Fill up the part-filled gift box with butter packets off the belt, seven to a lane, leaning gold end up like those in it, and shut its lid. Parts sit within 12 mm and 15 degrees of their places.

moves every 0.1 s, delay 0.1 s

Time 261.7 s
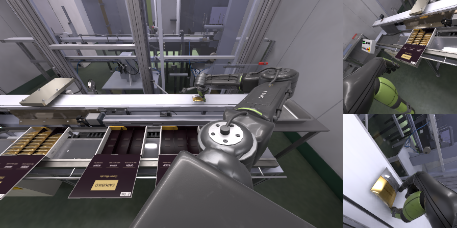C545 R558619412542591500500500600025t514519624i515575626m506543574r490540566l478539560e585548335 L376565240500600500583500444096t515512623i521394624m504394625r487393622l472396602e391555161 E444545

R469499497
R474499497
R483499498
R492498498
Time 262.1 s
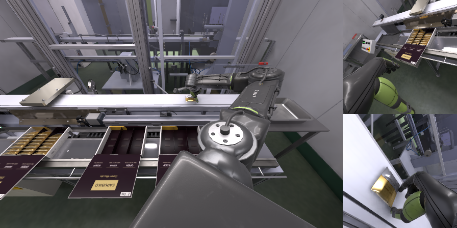C545 R544619411542591500500500600026t515518624i515575626m506543574r490540566l478539560e579550340 L376565240500600500583500444096t515512623i521394624m504394625r487393622l472396602e391555161 E444545

R499495499
R502489499
R502483499t499500500
R501485499
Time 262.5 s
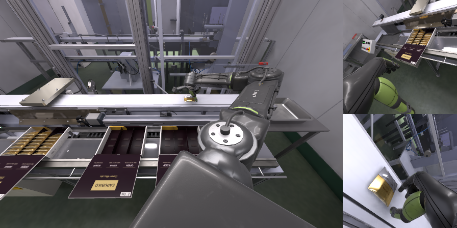C545 R544617411542591500500500600026t516518624i515575626m506543574r490540566l478539560e579550340 L376565240500600500583500444096t515512623i521394624m504394625r487393622l472396602e391555161 E444545

R500492499
R500497499
hold
hold
hold
